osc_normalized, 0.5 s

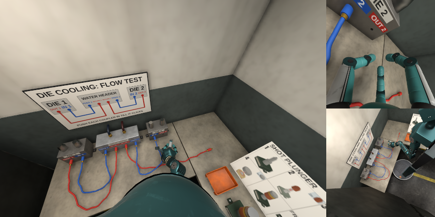R 470 -12 79, 89 -9 -45, 14 -88 45, 30, tips 0 -23 152, 20 12 152, -20 12 153. Base. Camera 110 8 851, 68 7 -73, 10 -99 0

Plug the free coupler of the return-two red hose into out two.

[-0.022, -0.533, -0.064, 0.032, 0.078, -0.554, 0.59, 0.000, 0.000, 0.000, 0.000, 0.000, 0.000, 0.000, 0.000, 0.000, 0.000, 0.000, 0.000]
